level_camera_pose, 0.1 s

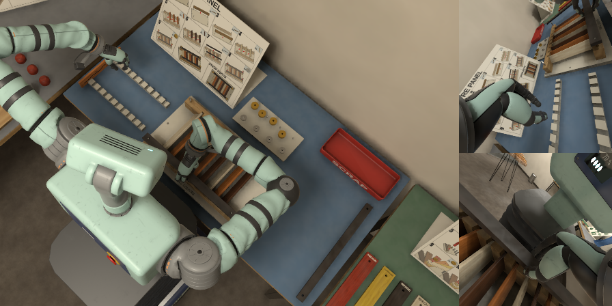R -60 1389 392, 2 100 -3, -66 -1 -75, 21, tips 12 23 105, 17 57 105, 3 57 105. L -292 1324 734, 0 100 0, -100 0 -5, 5, tips 13 -26 105, 13 -52 106, 6 -36 62. Base. Camera 2305, 5 95 32, 100 -5 0
R485847348502600497434499425021t500500500i500500500m500500500 L427831433500600500400500495005t500500500i500500500m500500500 B500500500

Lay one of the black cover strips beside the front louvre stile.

R485848348502600497434499425006t500516496i500491498m501493498 L427831433500600500400500495006t500499500
